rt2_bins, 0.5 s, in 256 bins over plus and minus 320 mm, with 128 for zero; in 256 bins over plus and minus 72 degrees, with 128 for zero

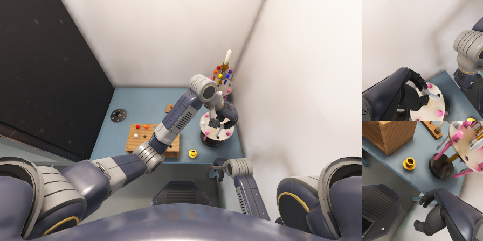R 213 -191 63, -42 1 -91, 91 0 -42, 41, tips 15 19 124, 24 75 126, 7 74 125, -10 40 66, -22 39 60. L 374 -178 289, 0 0 -100, -2 100 0, 14, tips 15 -32 124, 23 -60 125, 6 -61 125, -10 -43 56, -22 -42 51. Base. Head 0 59. Camera 100 -2 786, 52 0 -86, 0 -100 0

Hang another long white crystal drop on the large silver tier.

0 128 128 128 128 128 128 147 128 128 128 128 128 128 128 128 128 128 128 128 128 128 128 128 123 125 128 128 126 254 128 128 128 128 128 128 128 128 128 128 128 128 128 128 128 128 128 128 128 128
